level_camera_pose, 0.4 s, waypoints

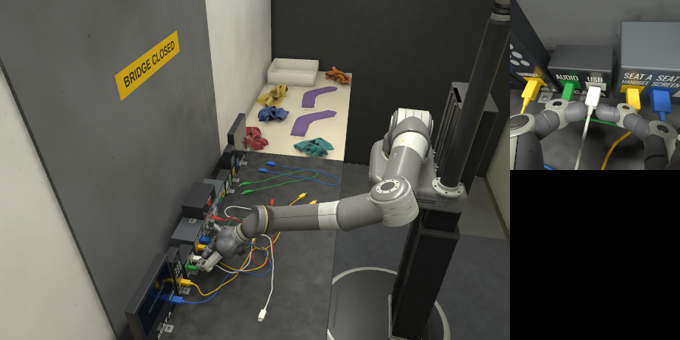R -214 999 901, -77 64 4, 14 11 98, 9, tips 0 -22 159, 30 126 155, 0 11 158, -30 126 156. Camera 1047, -2 58 82, 100 3 0
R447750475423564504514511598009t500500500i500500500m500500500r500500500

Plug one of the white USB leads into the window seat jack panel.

R446751478424565505515510598000t500515493i500500501m500488494
